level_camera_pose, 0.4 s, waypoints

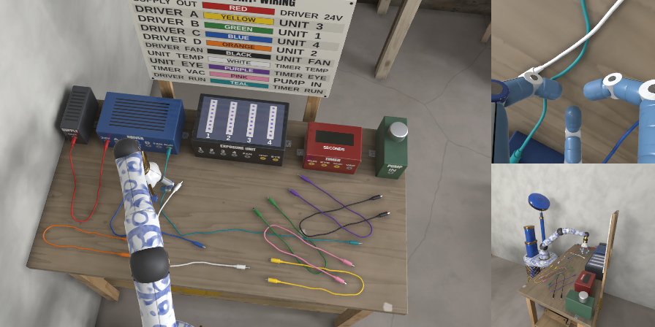R -270 1442 568, 16 99 -5, -98 17 10, 25, tips 0 -21 132, 18 10 131, -17 10 131. Base. Camera 1478, 0 91 42, 100 0 0
R433860392516599495402517510025t500500500i500500500m500500500 B500500500

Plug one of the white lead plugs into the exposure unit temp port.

R434860392502600493420505559027t500499501i501500501m499501501
